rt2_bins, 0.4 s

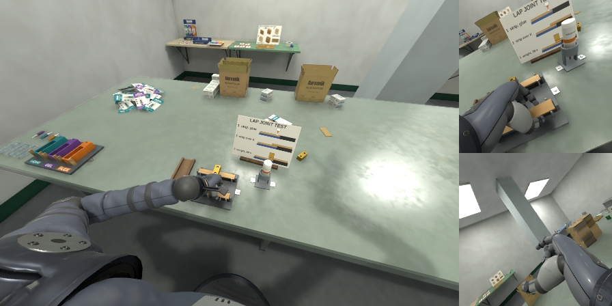R 555 -272 674, 93 35 -8, 36 -86 37, 53, tips 15 1 124, 16 94 125, 6 43 75, -10 40 66, -21 39 60. L 427 158 46, 3 -24 -97, -100 -8 -1, 14, tips 15 -26 124, 16 -66 126, 7 -45 63, -10 -43 56, -22 -42 51. Base. Head 17 45. Camera 128 24 610, 67 21 -71, 30 -95 0

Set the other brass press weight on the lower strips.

0 154 136 57 123 152 140 125 128 130 128 128 128 128 128 128 127 129 128 128 128 128 129 131 132 157 126 127 130 192 128 132 128 128 122 128 128 128 132 128 129 133 128 129 131 128 128 128 128 128
